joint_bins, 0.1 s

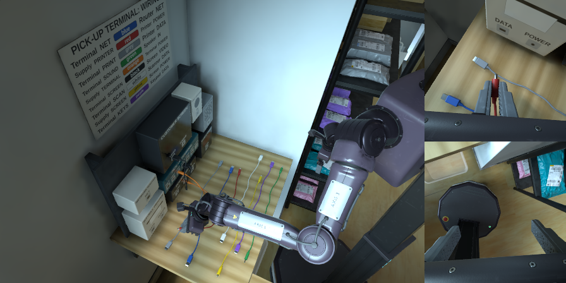R joints -5 14 -53 115 -7 -107 39, 263 -20 110, 2 -17 -99, 35 -92 16, 110. L joints -38 41 36 89 -37 -41 85, 308 667 91, 28 43 -86, 84 -55 0, 10. Torso joints 915. Base. Camera -182 835 1110, 59 -35 -73, -51 -86 0

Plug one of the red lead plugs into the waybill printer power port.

128 128 128 128 128 128 128 255 132 133 122 119 131 140 116 0 128 128 128 128
